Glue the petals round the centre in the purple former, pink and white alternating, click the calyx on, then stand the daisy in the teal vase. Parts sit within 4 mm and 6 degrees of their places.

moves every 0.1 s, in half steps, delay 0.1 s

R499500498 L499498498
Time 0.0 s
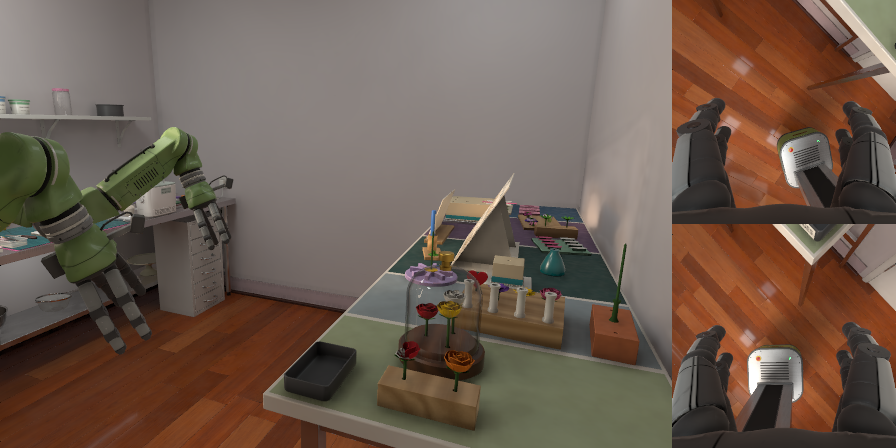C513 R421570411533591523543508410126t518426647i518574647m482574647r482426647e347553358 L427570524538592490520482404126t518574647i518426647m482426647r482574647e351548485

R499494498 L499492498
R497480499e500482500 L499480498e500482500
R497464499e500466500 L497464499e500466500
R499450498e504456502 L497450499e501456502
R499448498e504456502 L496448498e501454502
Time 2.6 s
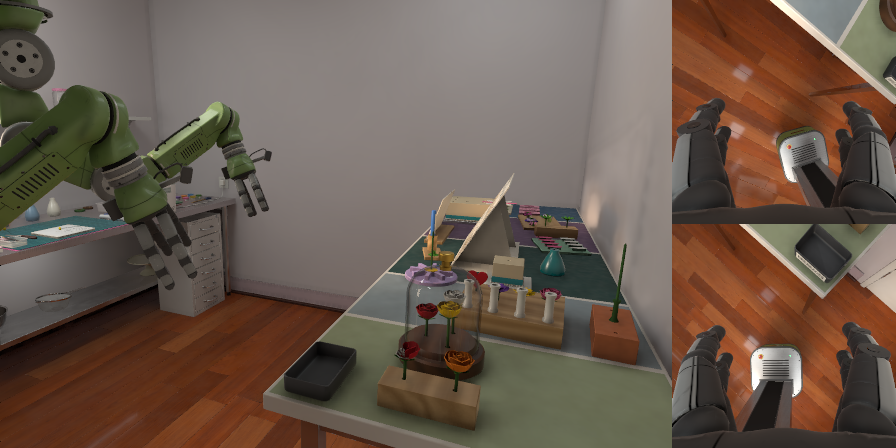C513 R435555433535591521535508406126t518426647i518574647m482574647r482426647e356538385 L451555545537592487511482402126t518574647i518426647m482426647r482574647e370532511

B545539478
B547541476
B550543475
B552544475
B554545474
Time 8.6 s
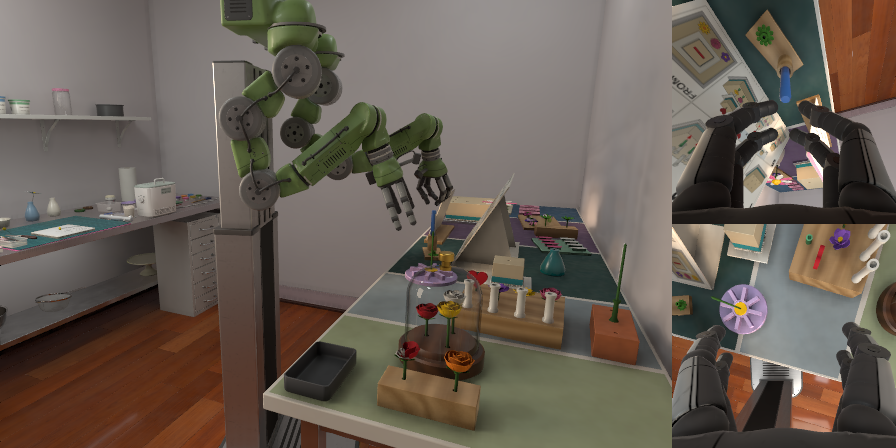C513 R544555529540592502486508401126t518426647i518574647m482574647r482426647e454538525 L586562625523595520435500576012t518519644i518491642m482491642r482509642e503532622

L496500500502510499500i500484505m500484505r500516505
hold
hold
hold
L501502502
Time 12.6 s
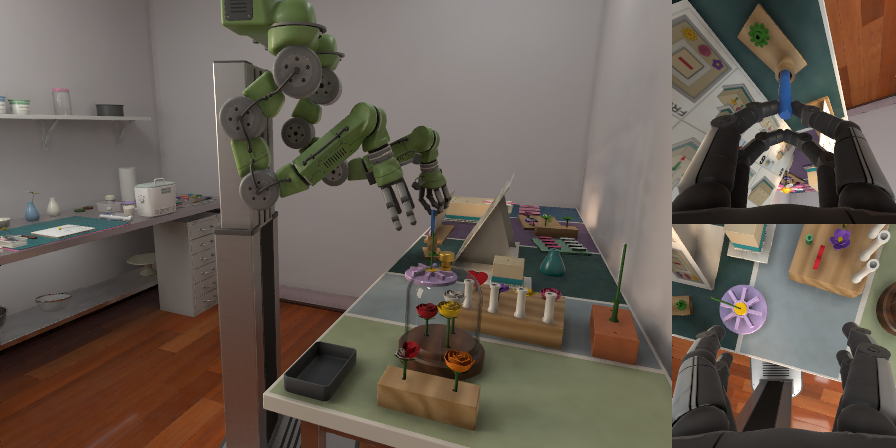C513 R545555528540592502486508401126t518426647i518573647m482573647r482427647e454538525 L588570626525595518440501580008t518513644i518489644m482496642r482504642e500537623

R522534482501506502500t500511500i500489500m500489500r500511500 L498472501
R533548473501510502500t500509499i500489499m500489499r500511499 L498460501
R545564463501514502500t500507500i500489500m500489500r500511500 L498452501
R552574459499516503500t500505500i500489500m500489500r500511500 L499450498
R549570461498516501500t500506500i500488500m500488500r500512500 L498458489500506500500
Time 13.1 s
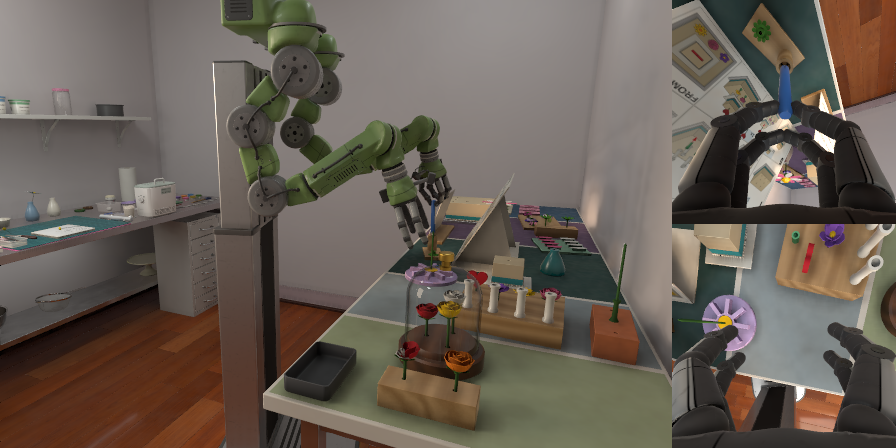C513 R554568521538592499477508403097t518442647i518555647m482555647r482445647e459542527 L588561627526595518440501580008t518513644i518489644m482496642r482504642e501534623

R539558467500512500500t500507500i500489500m500489500r500511500 L494470478500514500500
R524540478500508500500t500508500i500489500m500489500r500511500 L489486458499530498500
R513522487500506500500t500508500i500488500m500488500r500512500 L484500439496546498500
R504508495t500509500i500488500m500488500r500512500 L480508416495562499500
Rt500509500i500488500m500488500r500512500 L478512399492576498500
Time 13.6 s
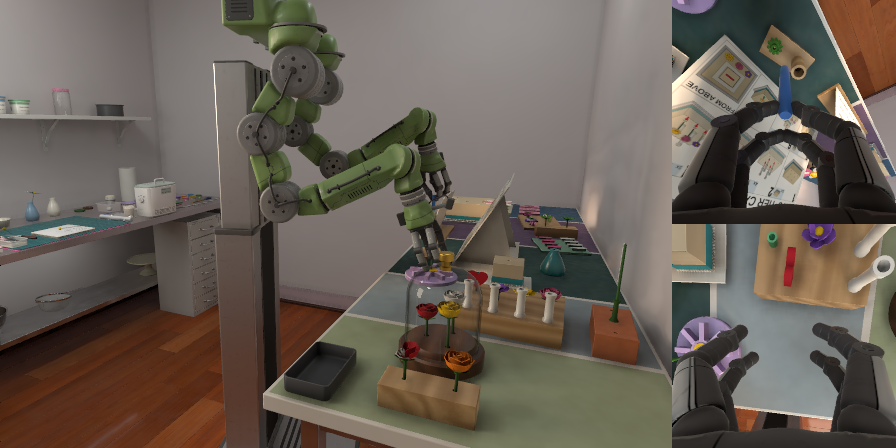C513 R562580515537593496468508406069t518453647i518538647m482538647r482462647e467546527 L586556615530595509464503593008t518513644i518489644m482496642r482504642e500532622

Rt500509500i500488500m500488500r500512500 L479516389492582498500
R498500501t500511500i500495500m500495500r500505500 L483518387490584499500
Rt500512500i500495500m500495500r500505500 L485518385489584502500
Rt500512500 L487516389492582502500
Rt500510498i500482495m500482495r500518495 L489512404492570502500
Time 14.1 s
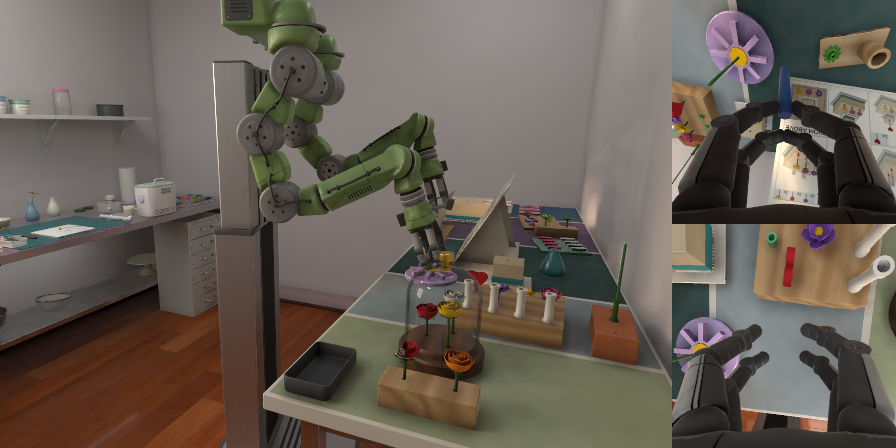C513 R562580515537593495468508405040t518470647i518526647m482526647r482474647e467547527 L581561584526594479538510592008t518513644i518489644m482496642r482504642e499535621

Rt500502500i500499500m500499500r500501500 L490510422492556502500
Rt500501500 L493506446495540503500
Ri500507502m500507502r500493502 L495502468497524502500
L496500486
L496500498
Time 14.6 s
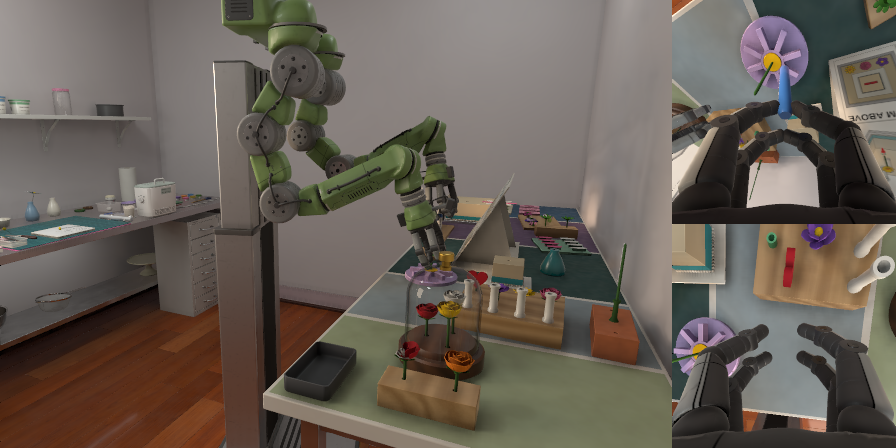C513 R562580515537593495468508405031t518476646i518523647m482523647r482477647e467547527 L580563568513594468571514569008t518513644i518489644m482496642r482504642e506535617

hold
hold
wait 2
L496502498
L494508494502502499500
L490514487
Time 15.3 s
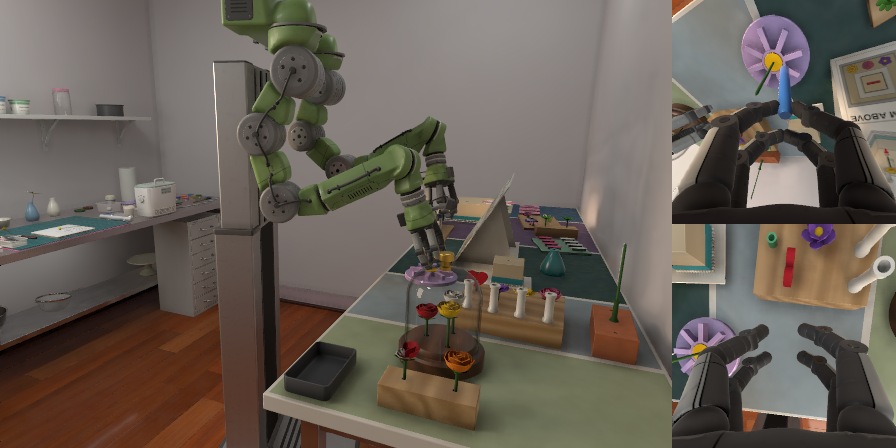C513 R562580515537593495468508406031t518476646i518523647m482523647r482477647e467547527 L579564567513594467570514570008t518513644i518489644m482496642r482504642e506535617

L490518483501500497500
L490516487
L492510491502500499500
L492512495
L491516501499500498500
